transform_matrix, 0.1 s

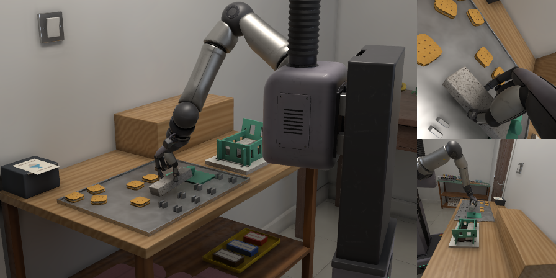R 450 -137 846, -18 2 -98, 94 -29 -18, 24, tips 13 14 104, 13 64 105, 5 38 53, -8 36 47. Base. Camera -227 1186 1421, 37 -88 -30, -92 -38 -1
matrix: 0.286 0.941 -0.179 0.450 0.957 -0.288 0.015 -0.137 -0.037 -0.176 -0.984 0.846; gripper: 0.024; thumb: 0.013 0.014 0.104; index: 0.013 0.064 0.105; middle: 0.005 0.038 0.053; ring: -0.008 0.036 0.047
base: 0.000 0.000 0.000

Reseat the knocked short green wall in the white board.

matrix: 0.285 0.942 -0.177 0.450 0.958 -0.286 0.018 -0.135 -0.034 -0.174 -0.984 0.843; gripper: 0.009; thumb: 0.014 0.030 0.101; index: 0.014 0.049 0.102; ring: -0.008 0.036 0.046
